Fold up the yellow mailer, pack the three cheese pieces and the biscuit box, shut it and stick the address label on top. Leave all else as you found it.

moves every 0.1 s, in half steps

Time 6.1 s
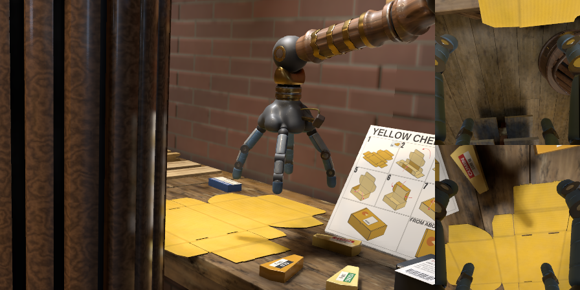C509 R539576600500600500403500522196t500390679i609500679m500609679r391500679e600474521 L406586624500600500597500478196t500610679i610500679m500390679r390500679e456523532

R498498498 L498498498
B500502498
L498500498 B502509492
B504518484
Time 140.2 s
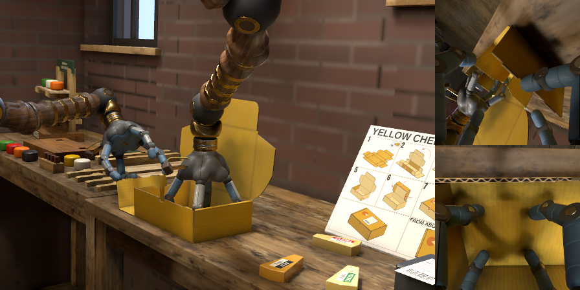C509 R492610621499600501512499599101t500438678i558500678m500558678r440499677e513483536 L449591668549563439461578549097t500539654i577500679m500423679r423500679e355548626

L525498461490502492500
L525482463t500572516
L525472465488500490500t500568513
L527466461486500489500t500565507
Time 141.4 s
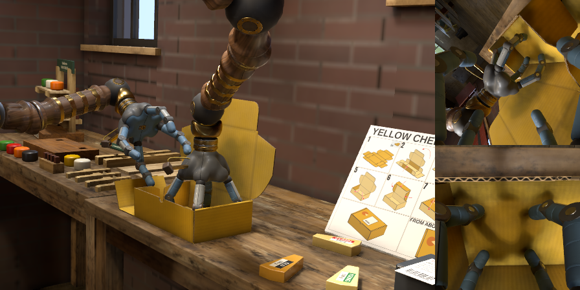C509 R493610621499600501512499599101t500438678i558500678m500558678r440499677e514483536 L463573648554548431471588538161t500603675i577500679m500422679r422500679e357549620

L460504552502500504500t500475503
L450506566506500506500
L443506576510500508500t500493500
L441508576508500510500
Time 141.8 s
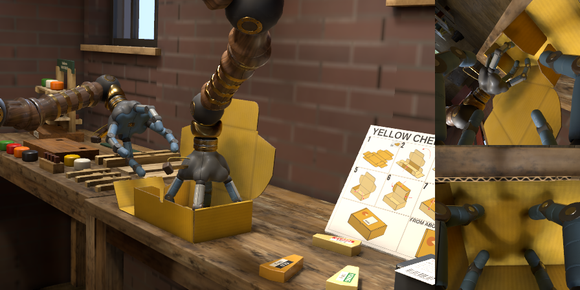C509 R493610622499600501512499599101t500438678i558500678m500558678r440499677e514483536 L453574662553553434467585542137t500579678i577500679m500422679r422500679e356548625

L445510574505496514500
L454514562499490520500
L473516539491484522500
L487520522485480523500
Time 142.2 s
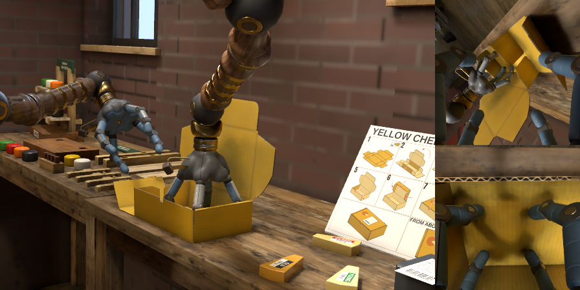C509 R493610622499600501512499599101t500438678i558500678m500558678r440499677e514483536 L443577675550558436454581537136t500578679i577500679m500422679r422500679e356546631

L493520516483480525500
L495518516483480525500
L495518514485480523500
L493520514485478523500
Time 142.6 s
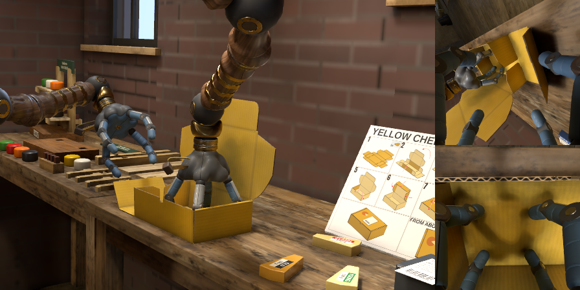C509 R493610622499600501512499599101t500438678i558500678m500558678r440499677e514483536 L441581679550559436436574518136t500578679i577500679m500422679r422500679e356545633

L493518514483478523500
L493518514483480523500
L495518514485482521500
L496514512487484518500
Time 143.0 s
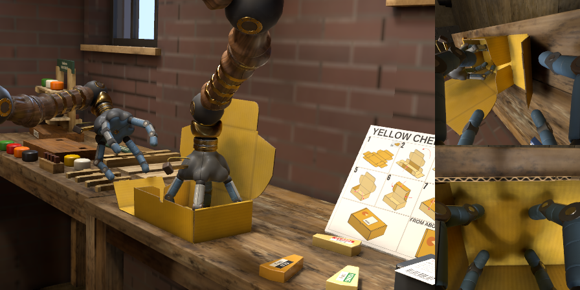C509 R493610622499600501512499599101t500438678i558500678m500558678r440499677e514483536 L439585683550558436423564498136t500578679i577500679m500422679r422500679e357544635

L496510510491488514500
L498508506494492508500
L500504502498496504500
hold
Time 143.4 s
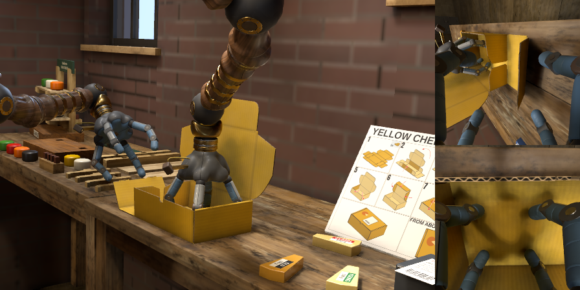C509 R493610622499600501512499599101t500438678i558500678m500558678r440499677e514483536 L439587684550559436419557489136t500578679i577500679m500422679r422500679e357544636

hold
L502500496504504496500t500505500i505500500m500495500r495500500
L504500492508508492500t500508500i508500500m500492500r492500500
L506500488511512486500
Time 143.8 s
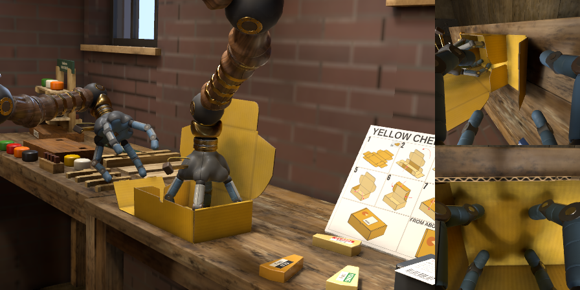C509 R493610622499600501512499599101t500438678i558500678m500558678r440499677e514483536 L439587684550559436420560493143t500582679i581500679m500419679r419500679e357544636

L505498486513516482500
L507498486515520479500
L507500484517522477500
L507500484519522477500
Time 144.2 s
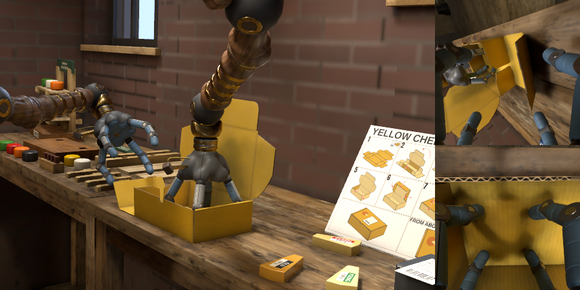C509 R493610622499600501512499599101t500438678i558500678m500558678r440499677e514483536 L440586681550559436431571512151t500586679i585500679m500415679r415500679e356545634

L507500484519520477500
L507500484517520477500
L507500482517522477500
L509500484517522477500
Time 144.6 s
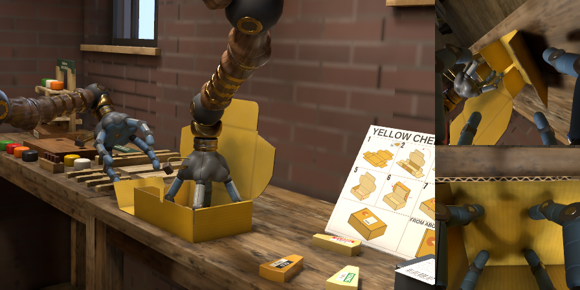C509 R493610622499600501512499599101t500438678i558500678m500558678r440499677e514483536 L442586677550559436448579532151t500586679i585500679m500415679r415500679e356546631

L511504482517520477500
L519518471513514483500
L529530459508508490500
L532534457504504496500
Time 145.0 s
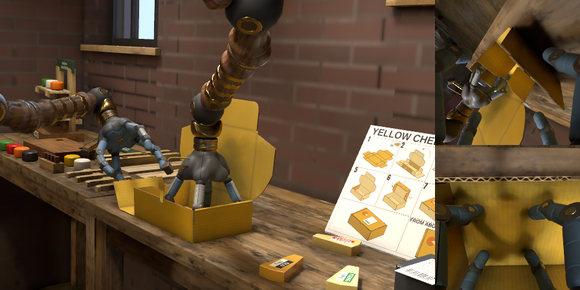C509 R493610622499600501512499599101t500438678i558500678m500558678r440499677e514483536 L446590671550559436463581545151t500586679i585500679m500415679r415500679e356547628

L529528463
L523518469
L519510475
L517504479
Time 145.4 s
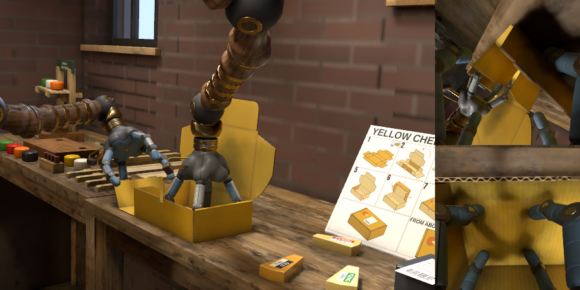C509 R493610622499600501512499599101t500438678i558500678m500558678r440499677e514483536 L451594664550559436464581546151t500586679i585500679m500415679r415500679e356548624

L513498483
L510488488498500498500
L506478492
L506470492496500498500t500497501
